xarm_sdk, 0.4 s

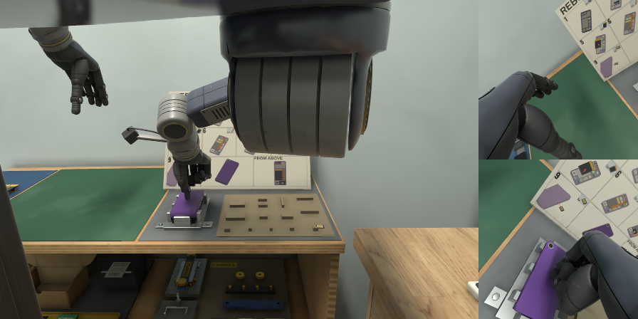R 497 -7 50, 0 0 -100, 100 1 0, 0, tips 21 44 81, 17 47 124, 6 44 75, -10 40 66, -22 38 59. L 490 190 271, 0 0 -100, -100 0 0, 96, tips 15 12 123, 21 -106 124, 4 -106 125, -13 -107 122, -28 -104 102. Base. Camera -192 -174 362, 95 6 -31, 5 -100 -3
right.set_servo_cartesian([497.0, -6.9, 49.8, -179.8, -0.1, 90.5])
right.set_gripper_position(0)
right.move_thumb(21.0, 44.5, 80.8)
right.move_index(17.4, 46.6, 124.1)
right.move_middle(6.1, 43.6, 74.6)
right.move_ring(-10.2, 40.1, 66.5)
right.move_little(-22.2, 38.3, 59.5)
left.set_servo_cartesian([489.6, 190.4, 270.7, 179.9, 0.0, -90.0])
left.set_gripper_position(850)
left.move_thumb(15.1, 12.0, 123.1)
left.move_index(21.1, -105.7, 124.2)
left.move_middle(4.0, -106.2, 125.3)
left.move_ring(-12.5, -106.9, 121.6)
left.move_little(-28.1, -104.4, 102.2)
base.move(0.0, 0.0, 0.0)

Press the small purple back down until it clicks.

right.set_servo_cartesian([496.9, -6.8, 39.8, -179.8, 0.0, 90.6])
right.move_thumb(21.0, 44.5, 80.7)
right.move_index(17.4, 47.5, 125.0)
right.move_middle(6.2, 42.8, 75.0)
right.move_ring(-10.5, 39.7, 67.2)
right.move_little(-22.1, 38.4, 59.4)
left.set_servo_cartesian([489.6, 190.4, 270.6, 179.9, 0.1, -90.0])
base.move(-0.1, -0.1, 0.0)
